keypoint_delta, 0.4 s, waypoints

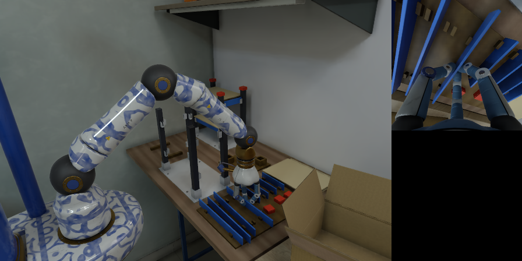R 133 626 798, 0 100 0, 85 0 53, 2, tips 0 -10 147, 6 5 146, -7 5 146. Base. Camera 649, -3 40 92, 100 7 0

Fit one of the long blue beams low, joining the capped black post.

R499477500504501503497501498t500514492i487489490m513490492
